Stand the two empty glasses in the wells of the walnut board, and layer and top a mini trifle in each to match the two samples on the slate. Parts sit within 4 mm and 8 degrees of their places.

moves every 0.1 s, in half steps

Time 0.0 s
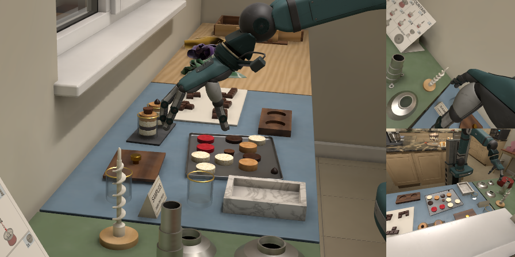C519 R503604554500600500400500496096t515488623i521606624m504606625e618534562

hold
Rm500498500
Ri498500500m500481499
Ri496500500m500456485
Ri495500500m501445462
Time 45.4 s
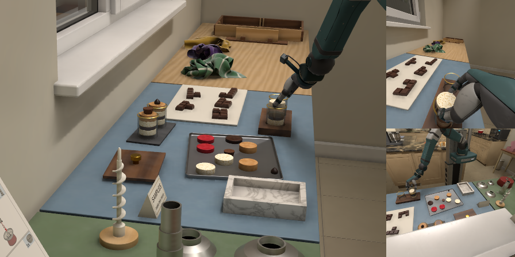C519 R570640725447583519534500594026t516517624i515573625m506544567e606529635

Rt499496500i500503500
R500500500t500495500i500505500
Rt500492500i500510500m500500503
Rt500495500m500500505
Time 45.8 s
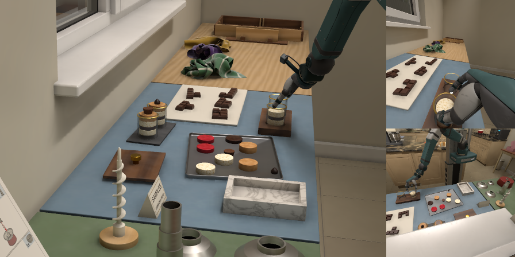C519 R570640725447583519534500594037t515510624i515581625m506543568e606529635

Rm500500506
hold
Rm500500503
R500496500
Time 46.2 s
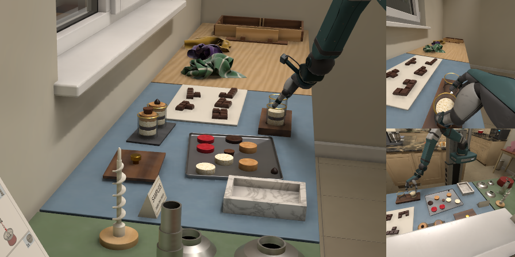C519 R570640725447583519534500594040t515509624i515584625m506543574e606529635

R500480498
R498464492
R487460466500496500500
R472468439500492500500
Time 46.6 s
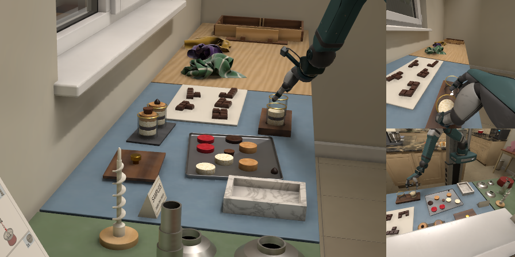C519 R568633720447583518532500595040t515509624i515584625m506543574e606524632

R461482411498488498500
R452494396498486498500
R450500388500484500500
R448506388500482500500
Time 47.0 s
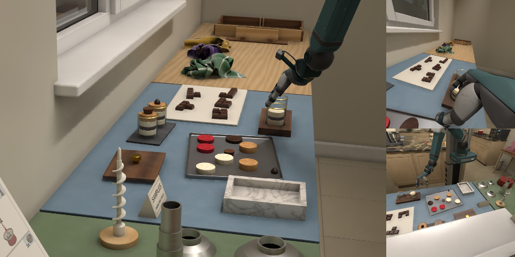C519 R560632701446583513523500597040t515509624i515584625m506543574e603515623

R448522390498482500500
R450542396498482500500
R459568415500484500500
R470584439500488500500
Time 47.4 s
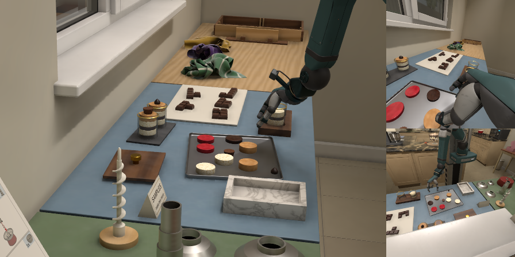C519 R550643678445583506510499600040t515509624i515584625m506543574e595516621

R481578465
R490554486498498500500
R496528496
R500508498500500500500
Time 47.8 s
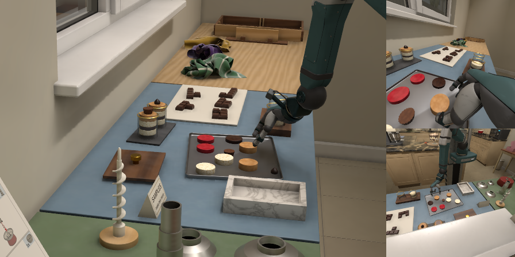C519 R549653675445583504508500600040t515509624i515584625m506543574e590526625

hold
R500500500
R496502502
R484506503500498500500
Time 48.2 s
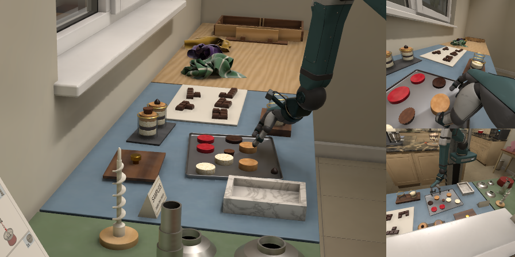C519 R548653675445583504508500600040t515509624i515584625m506543574e589526625

R472510503500496500500
R478518501500496500500
R488522500t500506500i500493500
R496518500t500512500i500487500
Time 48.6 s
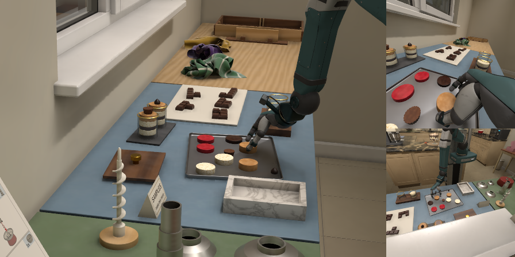C519 R544657675445583503505500600035t515512624i515580625m506543574e587530626

R500510500t500512500
R500506500t500509500i500496500
Rt500501500m500500499
R500502500t500502499i501495499m500500497
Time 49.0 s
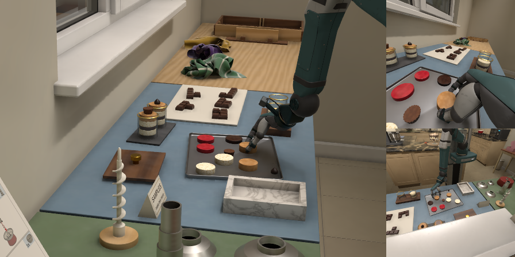C519 R544658675445583503505500600029t515516625i515576625m506543574e586531626

hold
Rt500505499i500494499m500500497
Rt500506500i500495500m500500497
hold
R500496500m500500497
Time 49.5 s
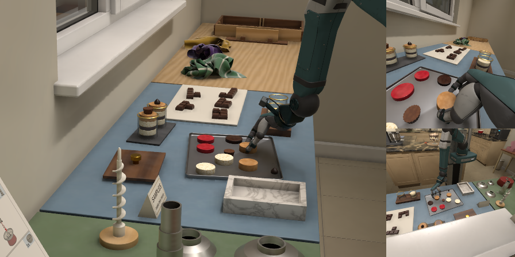C519 R544658675445583503505500600028t515516624i515575625m506544569e586531626

R500480500
R502458502
R506426512500502500500
R513404526500504500500
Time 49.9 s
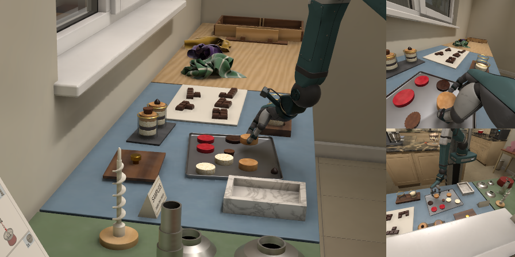C519 R545649676445583503506500600028t515516624i515575626m506544567e589523623

R528406553500510500500
R541426579500514500500
R549452596500518500500
R556476606500518500500
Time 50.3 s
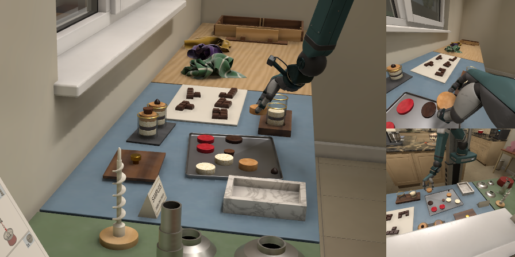C519 R551634689445583508514500599028t515516624i515575626m506544567e599514621

R560490612500518500500
R560498610500518500500
R560504606500516500500
R555512596502514500500
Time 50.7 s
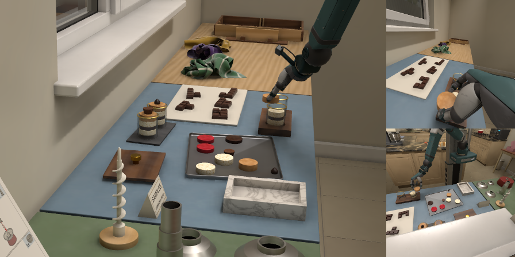C519 R564632715447583515529501596028t515516624i515575626m506544567e605520628

R540524567502508500500
R523532535502504500500
R510522514
hold
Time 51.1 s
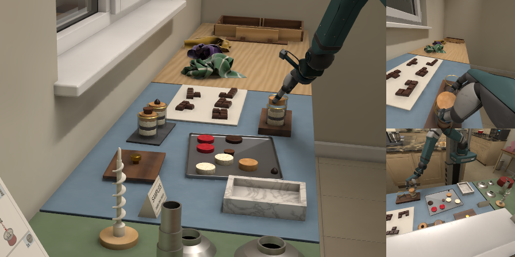C519 R569637725448583518533500594028t515516624i515575626m506544567e606527634

R504500500500500500500
hold
hold
R500506500
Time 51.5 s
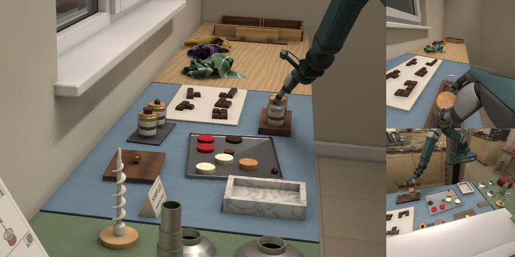C519 R570637725448583518533500594028t515516624i515575626m506544567e607527634

R500510500
R500514500
R500514500t500504499i500496499m500500499
R500508500t500501500i500499500
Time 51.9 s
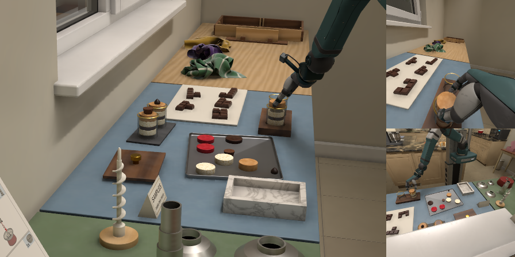C519 R570640725448583518533500594028t515516624i515575626m506544567e606529635

Rt500499500i500501500m500500501
Rt500497500i500503500m500500501
Rt500495500i500505500
Rt500493500i500509500m500500503
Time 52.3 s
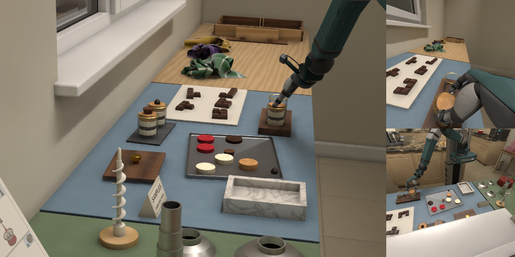C519 R570640725448583518533500594033t515513624i515578625m506544567e606529635

Rt500496500i500506500m500500505
Rm500500505
R500496500m500500504
R498482498
